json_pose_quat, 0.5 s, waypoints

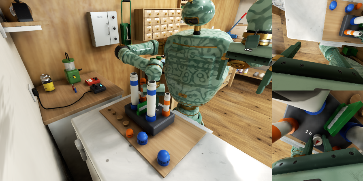R 436 -47 83, 0 0 -100, 61 -79 0, 31. L 422 278 311, 9 -3 -100, -27 -96 0, 110. Camera 939 298 516, -64 -59 -49, -67 74 -4
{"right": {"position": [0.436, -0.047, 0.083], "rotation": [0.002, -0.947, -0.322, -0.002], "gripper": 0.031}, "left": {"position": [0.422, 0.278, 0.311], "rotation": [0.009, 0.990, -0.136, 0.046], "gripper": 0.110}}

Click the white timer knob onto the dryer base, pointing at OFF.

{"right": {"position": [0.437, -0.048, 0.077], "rotation": [0.000, -0.947, -0.322, 0.000], "gripper": 0.021}, "left": {"position": [0.423, 0.279, 0.311], "rotation": [0.008, 0.990, -0.131, 0.045]}}
